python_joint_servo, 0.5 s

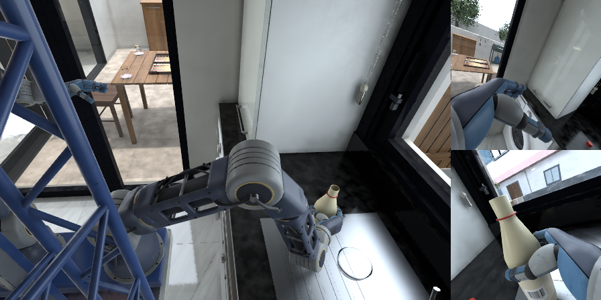R joints 100 51 3 106 117 60 -82, 304 -715 136, 93 -9 -34, -9 -100 0, 59, tips 13 5 106, 17 77 106, 3 77 105, -11 78 102. L joints 16 13 3 119 91 68 -53, 649 23 382, -13 -94 -32, -99 15 -3, 81, tips 13 10 103, 18 -89 104, 3 -89 105, -11 -90 102. Torso joints 645. Camera -169 -352 796, 76 -7 -64, -7 -100 2
right.servo_j([1.752, 0.885, 0.046, 1.851, 2.037, 1.050, -1.429])
right.gripper.move(0.059)
right.move_thumb(0.013, 0.005, 0.106)
right.move_index(0.017, 0.077, 0.106)
right.move_middle(0.003, 0.077, 0.105)
right.move_ring(-0.011, 0.078, 0.102)
left.servo_j([0.278, 0.224, 0.061, 2.076, 1.585, 1.180, -0.925])
left.gripper.move(0.081)
left.move_thumb(0.013, 0.010, 0.103)
left.move_index(0.018, -0.089, 0.104)
left.move_middle(0.003, -0.089, 0.105)
left.move_ring(-0.011, -0.090, 0.102)
torso.move(0.645)

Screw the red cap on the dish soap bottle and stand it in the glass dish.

right.servo_j([1.791, 0.812, 0.022, 1.934, 1.954, 1.100, -1.413])
right.gripper.move(0.044)
right.move_thumb(0.014, 0.033, 0.102)
right.move_index(0.017, 0.060, 0.106)
right.move_middle(0.003, 0.071, 0.105)
right.move_ring(-0.010, 0.073, 0.102)
